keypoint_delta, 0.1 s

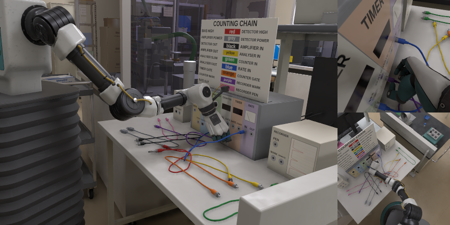R 243 420 1140, 26 78 57, 45 42 -79, 12, tips 17 27 106, 17 66 108, 6 43 74, -10 40 66, -22 39 59. Base. Camera 1266, 1 27 96, 100 -3 0

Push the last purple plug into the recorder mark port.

R484483483497498504502501497t500498500i500502500m500500499l500500500
